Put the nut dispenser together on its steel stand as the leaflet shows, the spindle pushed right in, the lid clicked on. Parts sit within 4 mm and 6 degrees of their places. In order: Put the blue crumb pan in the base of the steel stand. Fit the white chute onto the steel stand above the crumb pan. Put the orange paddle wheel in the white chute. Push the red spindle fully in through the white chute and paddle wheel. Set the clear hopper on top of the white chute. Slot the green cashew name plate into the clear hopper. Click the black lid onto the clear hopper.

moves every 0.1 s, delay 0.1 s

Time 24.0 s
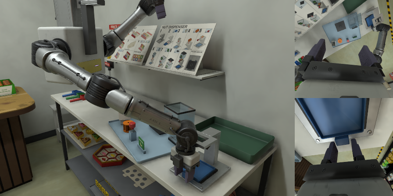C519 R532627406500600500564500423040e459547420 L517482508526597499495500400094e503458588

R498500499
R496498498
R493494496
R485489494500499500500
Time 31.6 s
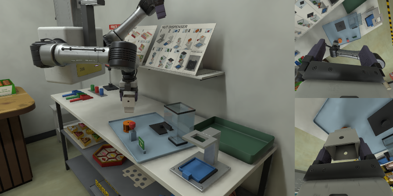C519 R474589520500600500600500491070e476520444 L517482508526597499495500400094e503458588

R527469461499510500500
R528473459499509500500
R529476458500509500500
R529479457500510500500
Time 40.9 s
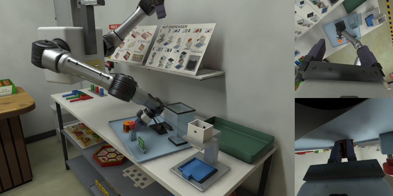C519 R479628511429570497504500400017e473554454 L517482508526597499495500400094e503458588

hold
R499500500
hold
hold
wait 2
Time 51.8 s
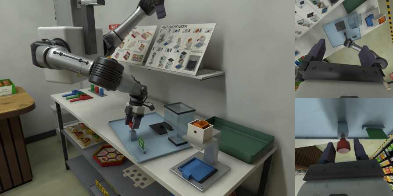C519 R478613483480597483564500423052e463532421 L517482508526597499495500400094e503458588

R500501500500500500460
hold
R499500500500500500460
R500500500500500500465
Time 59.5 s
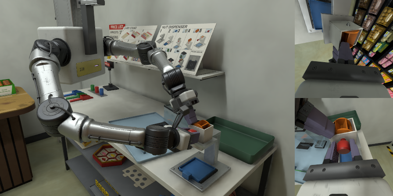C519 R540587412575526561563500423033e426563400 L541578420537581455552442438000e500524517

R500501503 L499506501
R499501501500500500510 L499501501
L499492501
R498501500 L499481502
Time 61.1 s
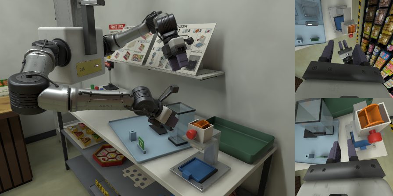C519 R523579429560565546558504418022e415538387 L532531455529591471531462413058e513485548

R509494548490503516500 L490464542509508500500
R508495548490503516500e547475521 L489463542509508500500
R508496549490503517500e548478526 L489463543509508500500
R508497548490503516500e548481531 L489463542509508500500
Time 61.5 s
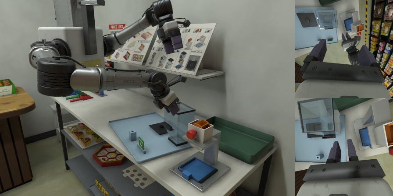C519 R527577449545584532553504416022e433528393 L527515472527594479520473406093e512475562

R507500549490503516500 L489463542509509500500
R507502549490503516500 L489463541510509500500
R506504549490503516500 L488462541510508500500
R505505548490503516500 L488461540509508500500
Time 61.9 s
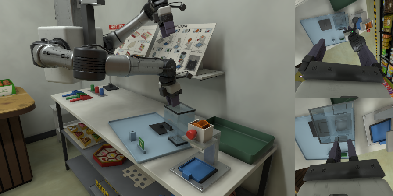C519 R530577470524595517548503413022e454521408 L523500490526596488508486401094e510467575

R503508546490502515500e538493552 L489462538508508500500e494491515
R502509542491502514500 L490465534508507500500e487485520
R501506530494502510500 L492474525506505500500
R501504519496501506500 L494482516504504500500
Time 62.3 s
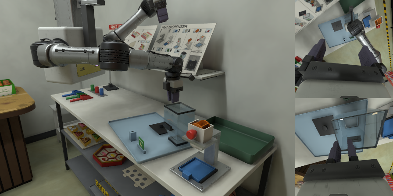C519 R531580488504600503545501411022e470518430 L518484505526597496497497400094e505461585

R500503509498501503500 L497492507
R500501504
R500500501500500500500
R500500500
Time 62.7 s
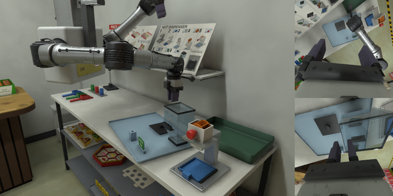C519 R531581492500600500544500410022e473519437 L517481508525597498495500400094e503458587

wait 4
R501500499
hold
hold
hold
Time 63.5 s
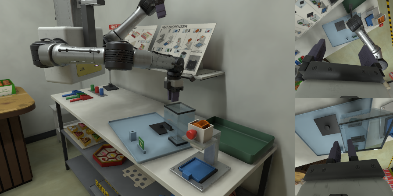C519 R531581492500600500544500410022e473519437 L517481508525597498495500400094e503458587

R500509500
R499519500
R498525500 L500500501
R499525500
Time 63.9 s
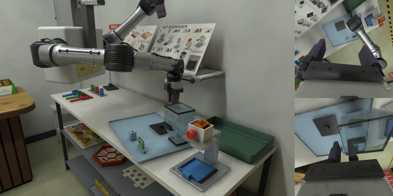C519 R531585492500600500544500410022e473521437 L517481508525597498495500400094e503458587

R500520500
R500512501
hold
hold
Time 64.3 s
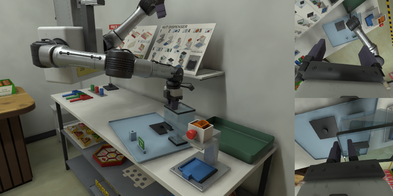C519 R531593492500600500544500410022e473527438 L517481508525597498495500400094e503458587

R500500499500500500478
hold
R500501500
hold
hold
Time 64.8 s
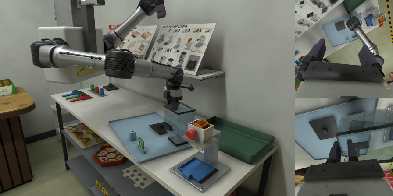C519 R531593492500600500544500410018e473527438 L517481508525597498495500400094e503458587

hold
hold
hold
hold
hold
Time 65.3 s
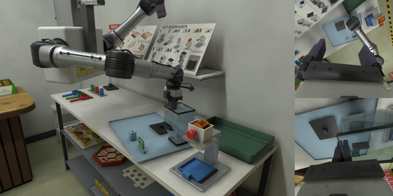C519 R531593492500600500544500410003e473527438 L517481508525597498495500400094e503458587

R500494499
R499487498
R498474494499499500500e498481493
R497463489499498500500e495475488
R494456482499497500500e490471481
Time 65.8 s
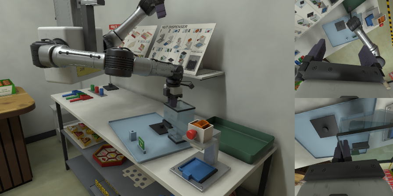C519 R530588491500600501544501410003e473523436 L517481508525597498495500400094e503459587

R493453476500496500500
R492455471500496500500
R494455469500496500500
R496456467499496500500
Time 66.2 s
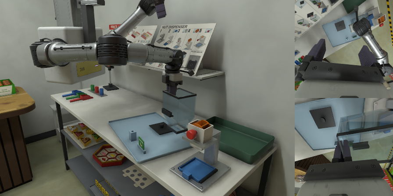C519 R528569482500600501549501413003e468512427 L517481508525597498495500400094e503459587

R499458466499496500500e483476482
R501459464499496499500
R503461461499496499500
R506464460500496500500
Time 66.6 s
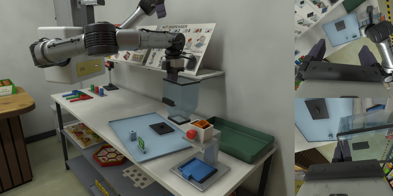C519 R527551467500600500554500416003e461503419 L517481508525597498495500400094e503459587

R509466459500496500500
R512469457499496500500
R514471456499496499500
R516479457499496499500e501492503
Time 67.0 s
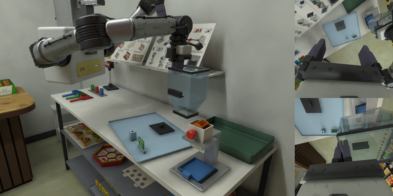C519 R530537450499600500559501419003e456498415 L517481508525597498495500400094e503459587

R517488460499496500500e502495506
R515500469499497500500
R511508479499498499500
R506512489
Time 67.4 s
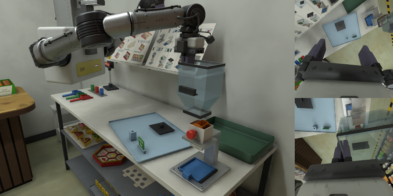C519 R536531433499600500564501423003e457497417 L517481508525597498495500400094e503459587

R503509496
R501506500
hold
R500500500
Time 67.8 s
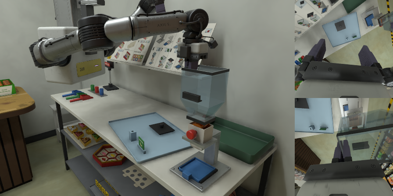C519 R538536430500600500564500423003e458499417 L517481508525597498495500400094e503459587

hold
hold
R502502499
R503506499
R502508500
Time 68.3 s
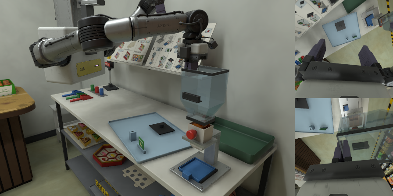C519 R538536430500600500564500423003e458500417 L517481508525597498495500400094e503459587

R501508500
R500507500
R500506500
R501503500
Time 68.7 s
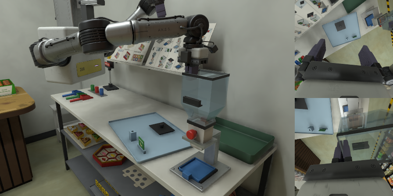C519 R539540430500600500564500423003e459502417 L517481508525597498495500400094e503459587

R502502501
R502502501
R501504500
R500504499
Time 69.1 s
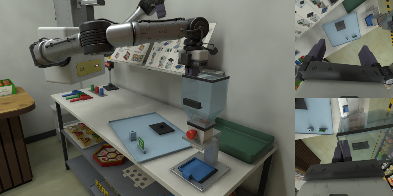C519 R539542431500600500564500423003e459503417 L517481508525597498495500400094e503459587

R499504499
hold
hold
hold
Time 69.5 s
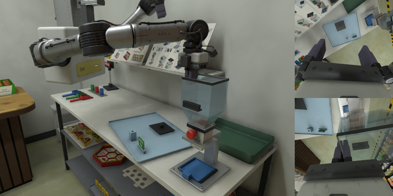C519 R539543430500600500564500423003e459504416 L517481508525597498495500400094e503459587

R500500499500500500511
hold
hold
R500500500
hold
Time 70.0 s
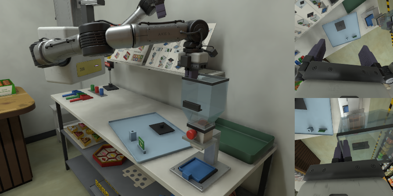C519 R539543430500600500564500423003e459504416 L517481508525597498495500400094e503459587

hold
R500497500
R500491500
R498481501
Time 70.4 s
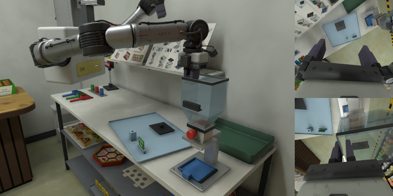C519 R539543430500600500564500423014e459504416 L517481508525597498495500400094e503459587

R494470504e496482501
R486468509500501500540e491480496
R477476515500502500540e484484488
R469493520500503501540e479494481
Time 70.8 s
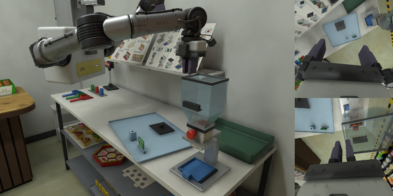C519 R536532432500600500564500423014e457497416 L517481508525597498495500400094e503459587

R466512522500504500540e479501478
R467529522500504500540e481508479
R469540520501503501540
R473546517501503501540
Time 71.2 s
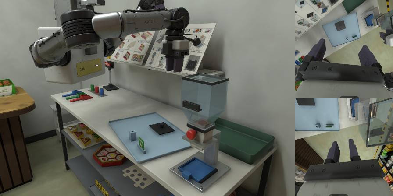C519 R523535441501600499560499420032e448497407 L517481508525597498495500400094e503459587

R476549515501504500500
R477550514500504500500
R478550513500503501500e495520492
R479550512500503501500e495520493
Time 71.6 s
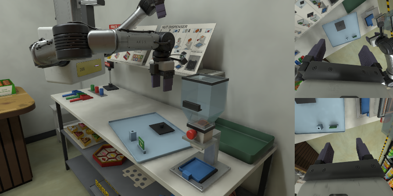C519 R512555447500600500556500417068e444506401 L517481508525597498495500400094e503459587

R480550512501503500500e497522495
R480552511501503500500
R480551510500504500500
R480551509500504500500
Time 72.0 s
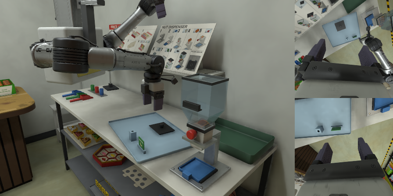C519 R503577452500600500552500415072e443515399 L517481508525597498495500400094e503459587

R480550509500503500500
R479550508500503500500e498526500
R480547508500503500500e499522501
R484538506500503500500
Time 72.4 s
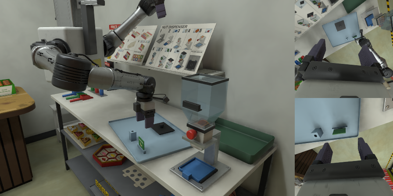C519 R494599456500600500547500412072e442527399 L517481508525597498495500400094e503459587

R489526504
R494515502
R497506501
R499502500
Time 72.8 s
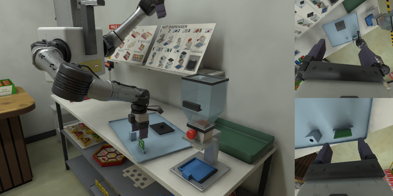C519 R489611458500600500545500411072e442534399 L517481508525597498495500400094e503459587

hold
hold
hold
R500507500500501500500
R500515500
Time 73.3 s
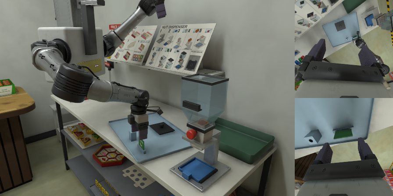C519 R489612458500600500545500411072e442534399 L517481508525597498495500400094e503459587

R500520501
R500520501
R500515500
R500509500
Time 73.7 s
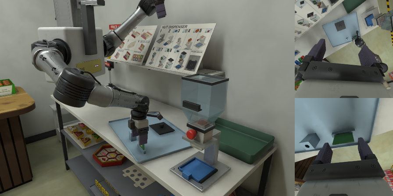C519 R489619458500600500544500410072e442539401 L517481508525597498495500400094e503459587

hold
R500501500
R500500500500500500475
hold
hold
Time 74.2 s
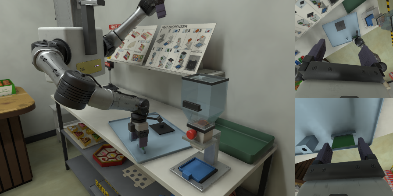C519 R489621458500600500544500410072e442540401 L517481508525597498495500400094e503459587

hold
hold
hold
hold
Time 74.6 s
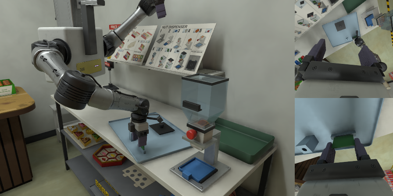C519 R489621458500600500544500410055e442540401 L517481508525597498495500400094e503459587

hold
R500495500
R500488499
R500475496
R500464493e494476491
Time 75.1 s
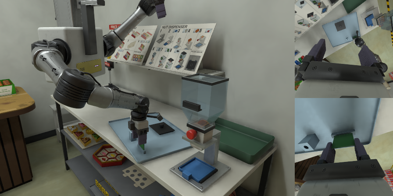C519 R489618458500600500544500410055e442539401 L517481508525597498495500400094e503459587

R501455487500498500500e491470489
R502452482500497501500e486471487
R504451478500497501500e484470487
R507452476500497500500
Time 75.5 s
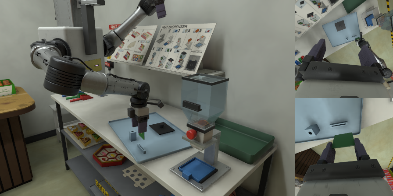C519 R489599452500600500547500412055e438528396 L517481508525597498495500400094e503458588

R510453475500497500500
R513454475500497500500
R516455475500497500500
R518456475500496500500
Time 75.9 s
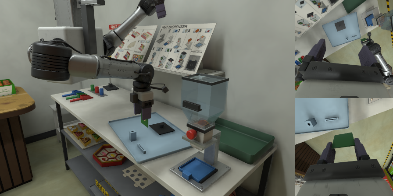C519 R494579442500600500551500414055e432517392 L517481508525597498495500400094e503458588

R520456474500496500500e498479501
R522457474500497500500e501479503
R524458474500497500500e504481505
R526460474500497500500
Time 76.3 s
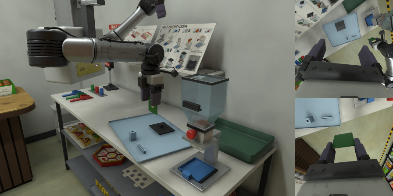C519 R503560431500600501555501416055e431508392 L517481508525597498495500400094e503458588

R528462473499497500500
R530463473499496500500
R532465474500496499500
R533469473500497499500
